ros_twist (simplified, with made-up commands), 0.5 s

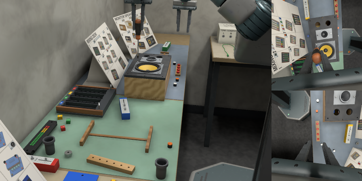R 444 -381 1033, 0 0 -100, 100 0 0, 46. L 609 -67 1099, 0 0 -100, -98 -17 0, 29. Base. Camera 97 1354 1451, 31 -85 -42, -94 -35 1

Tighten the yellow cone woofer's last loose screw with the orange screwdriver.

right_twist: {linear: {x: 0.000, y: 0.000, z: 0.000}, angular: {x: 0.00, y: 0.00, z: 0.00}}
right_gripper: {position: 0.046}
left_twist: {linear: {x: 0.003, y: -0.002, z: -0.050}, angular: {x: 0.00, y: 0.00, z: 0.02}}
left_gripper: {position: 0.000}
cmd_vel: {linear: {x: 0.000, y: 0.000}, angular: {z: 0.000}}
